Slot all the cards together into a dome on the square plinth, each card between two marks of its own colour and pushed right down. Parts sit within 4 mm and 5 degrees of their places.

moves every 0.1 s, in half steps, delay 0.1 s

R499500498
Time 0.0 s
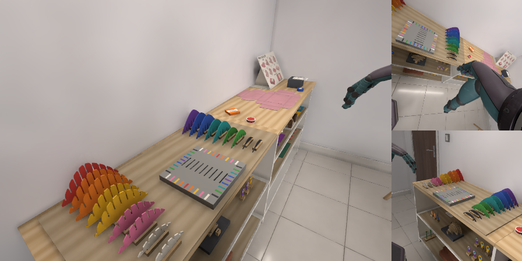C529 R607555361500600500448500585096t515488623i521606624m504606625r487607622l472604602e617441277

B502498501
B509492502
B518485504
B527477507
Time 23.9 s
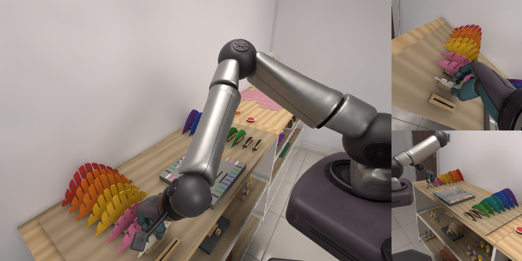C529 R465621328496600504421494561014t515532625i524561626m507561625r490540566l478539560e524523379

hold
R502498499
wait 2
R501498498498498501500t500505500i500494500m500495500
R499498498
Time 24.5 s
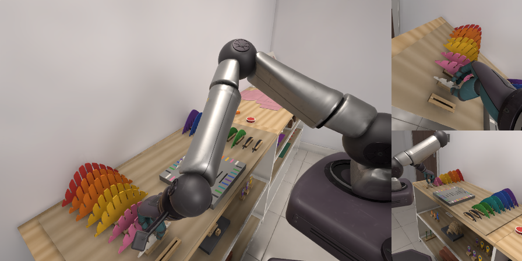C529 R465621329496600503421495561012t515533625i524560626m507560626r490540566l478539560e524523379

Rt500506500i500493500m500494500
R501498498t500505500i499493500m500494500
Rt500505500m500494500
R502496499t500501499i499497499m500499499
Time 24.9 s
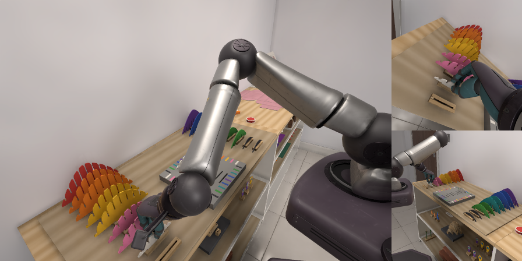C529 R465621328496600503421495560000t515538625i524553627m507553626r490540566l478539560e524523379

R502490499t501508497i499496498m499497498r500500499l501500499
R502480499t502515494i499494497m499495496r500500497l501500497
R504466499t503520492i499494497m499493496e512486505
R504460499i499494497r500500497
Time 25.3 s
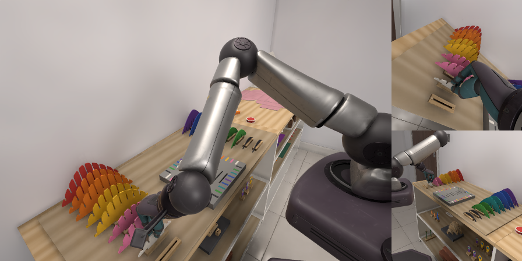C529 R465617328496600503421495561000t515538624i524550626m506552624r490540563l479539557e526522380

R504468499t502520493i498493497r500500497l500500497
R502482501t502519493i498494497m499492497
Rr500500497
Rt503519493i499495498r500500497l501501498
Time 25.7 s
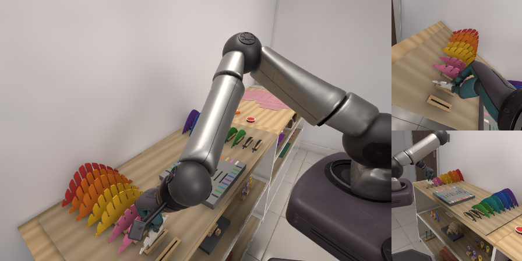C529 R465614328496600503421495560000t514538624i523549625m506552625r490540560l479539555e527520380

R502498499
Rr500501498l500501498
R510496506
R522494521
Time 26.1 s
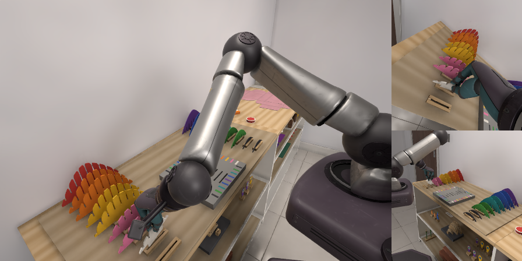C529 R465614329496600503421495560000t514538624i524549625m506552625r491541558l479541553e527520380

R540488541500502500500r499501498l500501498
R556484559500504500500e555472541
R570482574500506500500e572466550
R581480583500506500500i498496498m500492495r500502499e588462554
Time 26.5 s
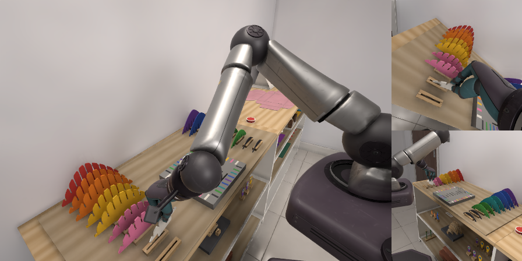C529 R473612337496600503422495562000t514538624i524549625m506552625r490541556l478542551e536515386

R587480588500508500500e599458551
R589482589500508500500e609458546
R590482591500508500500e617460540
R590484591500508500500e624460534
